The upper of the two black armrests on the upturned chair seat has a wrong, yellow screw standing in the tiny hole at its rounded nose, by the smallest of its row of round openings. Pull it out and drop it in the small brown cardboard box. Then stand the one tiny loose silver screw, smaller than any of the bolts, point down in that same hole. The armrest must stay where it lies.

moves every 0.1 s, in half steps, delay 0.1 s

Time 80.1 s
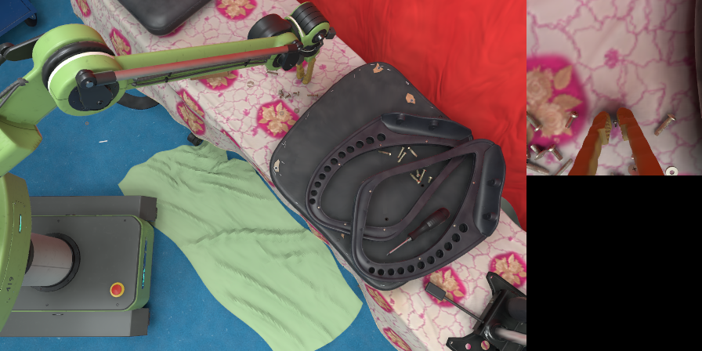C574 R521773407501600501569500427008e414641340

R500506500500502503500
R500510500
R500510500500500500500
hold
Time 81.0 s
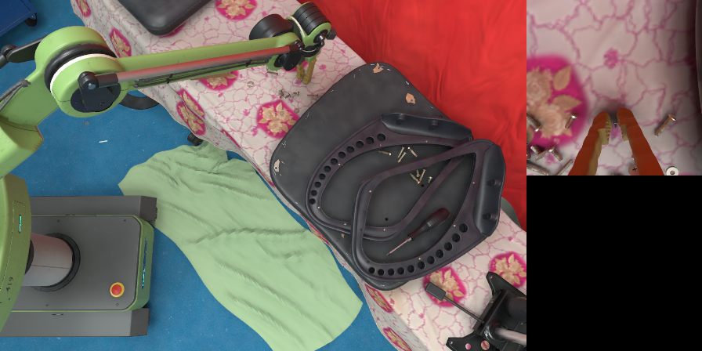C574 R521773407500600501568501427005e414642339

hold
hold
hold
hold
R499504502
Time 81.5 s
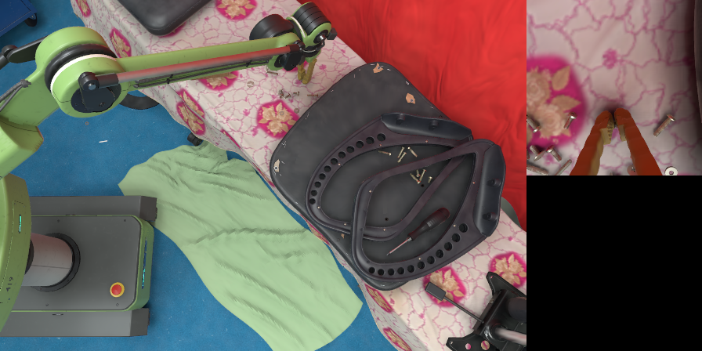C574 R521773407500600501568501427002e414642340

R499500502
R499498502501500498500
R499496502
R499494502
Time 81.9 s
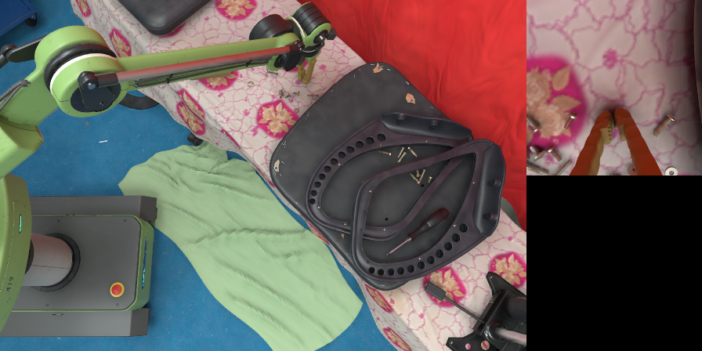C574 R521773407501600501568500427002e414641339

hold
hold
R500496500
R499498502500500500507
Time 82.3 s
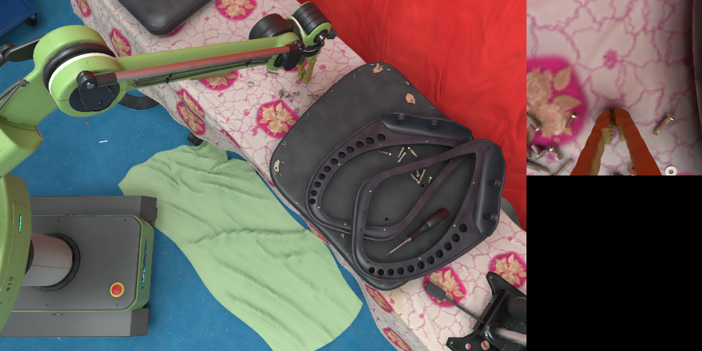C574 R521773407501600501568501427000e414641339

hold
hold
R498498499
hold
